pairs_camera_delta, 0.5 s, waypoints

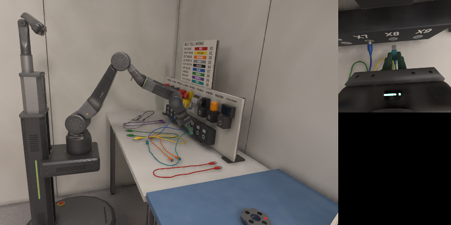R 127 117 1293, 40 82 40, 38 25 -89, 14. Base. Camera 1328, 7 -97 -25

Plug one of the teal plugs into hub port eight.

position x=+14 y=+1 z=+6 rotation rx=+0.5 ry=+0.0 rz=+0.2 grip=-13
